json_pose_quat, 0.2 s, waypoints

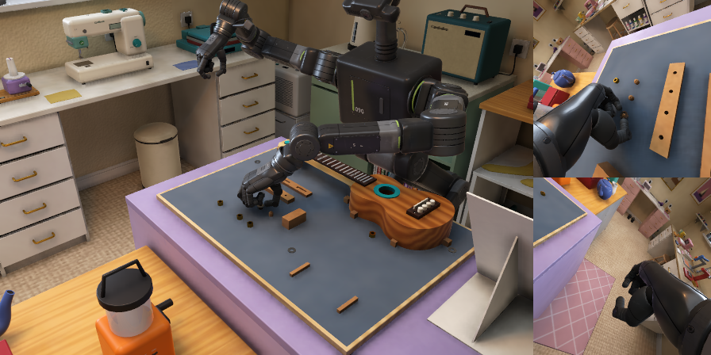R 424 -385 179, 0 0 -100, 100 0 0, 10, tips 18 29 107, 18 65 107, 6 44 74, -10 40 66, -22 39 59. L 632 103 20, 0 0 -100, -71 70 0, 9, tips 18 -30 107, 18 -64 107, 6 -44 74, -10 -40 66, -22 -39 59. Base. Camera 1245 870 686, -55 -66 -51, -77 64 -1
{"right": {"position": [0.424, -0.385, 0.179], "rotation": [0.000, -0.705, -0.709, 0.000], "gripper": 0.010, "thumb": [0.018, 0.029, 0.107], "index": [0.018, 0.065, 0.107], "middle": [0.006, 0.044, 0.074], "ring": [-0.010, 0.040, 0.066], "little": [-0.022, 0.039, 0.059]}, "left": {"position": [0.632, 0.103, 0.020], "rotation": [0.002, 0.386, -0.923, 0.001], "gripper": 0.009, "thumb": [0.018, -0.030, 0.107], "index": [0.018, -0.064, 0.107], "middle": [0.006, -0.044, 0.074], "ring": [-0.010, -0.040, 0.066], "little": [-0.022, -0.039, 0.059]}, "base": [0.000, 0.000, 0.000]}

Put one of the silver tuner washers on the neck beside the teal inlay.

{"right": {"position": [0.424, -0.386, 0.179], "gripper": 0.011, "thumb": [0.018, 0.029, 0.106], "index": [0.017, 0.065, 0.107], "middle": [0.006, 0.044, 0.073], "little": [-0.021, 0.039, 0.059]}, "left": {"position": [0.632, 0.102, 0.017], "thumb": [0.018, -0.029, 0.106], "little": [-0.021, -0.039, 0.059]}}
